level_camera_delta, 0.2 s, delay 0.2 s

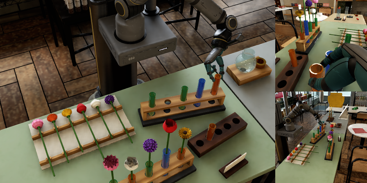R 302 939 887, 27 71 -66, -91 -3 -41, 11, tips 13 23 104, 12 56 106, 5 37 55. Base. Camera 1102, 0 75 66, 100 0 0

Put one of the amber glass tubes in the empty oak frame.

R500505500500500500489t501507498i502493498m500500500 B500500500
